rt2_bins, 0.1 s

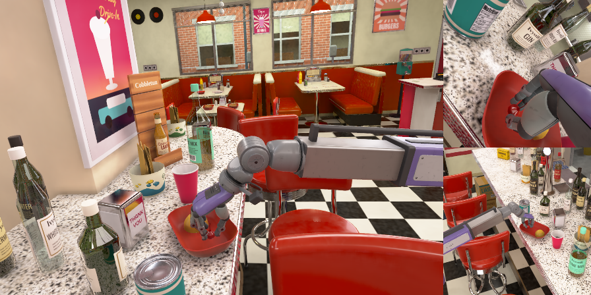R 792 -271 1067, -5 -17 -98, 96 -27 0, 16, tips 15 31 122, 21 63 123, 4 61 123, -12 57 120, -28 59 108. Camera 980 305 1493, -36 -88 -32, -91 40 -7

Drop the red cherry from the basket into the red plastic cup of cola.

0 126 129 135 128 128 128 252 128 128 128 128 128 128 128 128 128 128 128 128 128 128 128
